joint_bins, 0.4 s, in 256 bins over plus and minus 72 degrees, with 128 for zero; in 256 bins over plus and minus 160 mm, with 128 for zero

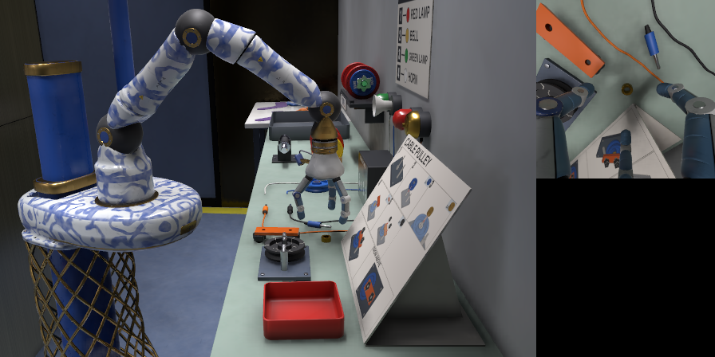R joints -4 40 23 92 -19 52 -5, 538 175 926, 0 0 -100, 77 63 0, 97, tips 0 -57 146, 49 28 147, -49 28 147. Torso joints 555. Base. Camera 1038 -883 1345, -51 82 -27, 85 52 -3

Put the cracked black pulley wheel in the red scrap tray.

136 122 131 133 129 130 116 176 128 128 128 128 128 128 128 128 128 128 128 128 128
